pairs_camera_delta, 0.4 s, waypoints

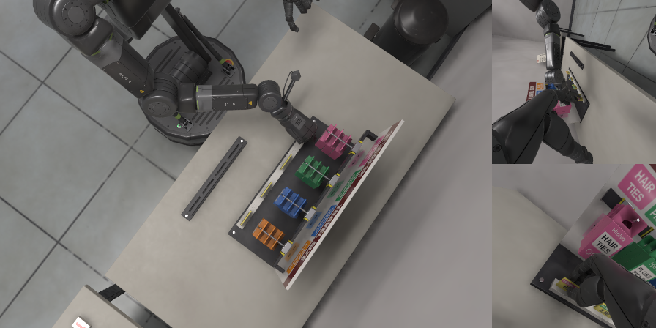R 193 -98 1282, 19 26 95, 78 54 -30, 0, tips 15 38 124, 23 52 125, 5 53 125, -10 43 56, -22 42 51. L 175 -445 1170, 52 49 69, 60 -79 11, 96, tips 15 12 123, 24 -106 124, 7 -107 125, -10 -40 65, -21 -39 59. Base. Camera 1302, 0 -13 -99

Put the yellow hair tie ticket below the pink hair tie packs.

R: position x=+1 y=+1 z=+2 thumb thumb_x=+1 thumb_y=+13 thumb_z=-4 index index_x=-1 index_y=-6 index_z=-3 middle middle_x=+0 middle_y=-6 middle_z=-3 ring ring_x=+0 ring_y=-1 ring_z=+0 little little_x=+0 little_y=+0 little_z=+0 | L: position x=+0 y=+0 z=+0 thumb thumb_x=+0 thumb_y=-1 thumb_z=+0 index index_x=+0 index_y=+0 index_z=+0 middle middle_x=+0 middle_y=+0 middle_z=-1 ring ring_x=+0 ring_y=+0 ring_z=+0 little little_x=+0 little_y=+0 little_z=+0 | base forward=+0 left=+0 turn_left=+0.0
